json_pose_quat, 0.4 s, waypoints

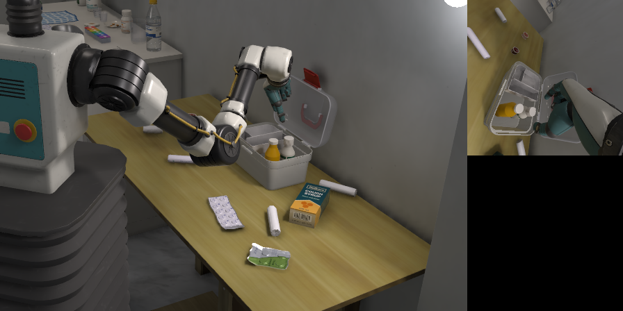R 611 -415 225, 13 -27 -95, 91 42 1, 38, tips 15 11 124, 15 83 126, 6 44 74, -10 40 66, -22 39 59. Camera -1107 -666 965, 87 19 -46, 23 -97 4
{"arm": {"position": [0.611, -0.415, 0.225], "rotation": [0.131, 0.533, 0.833, -0.078], "gripper": 0.038, "thumb": [0.015, 0.011, 0.124], "index": [0.015, 0.083, 0.126], "middle": [0.006, 0.044, 0.074], "ring": [-0.010, 0.040, 0.066], "little": [-0.022, 0.039, 0.059]}}

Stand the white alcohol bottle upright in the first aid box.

{"arm": {"position": [0.601, -0.409, 0.230], "rotation": [0.127, 0.532, 0.833, -0.078], "thumb": [0.015, 0.010, 0.124], "middle": [0.006, 0.043, 0.074], "little": [-0.021, 0.039, 0.059]}}
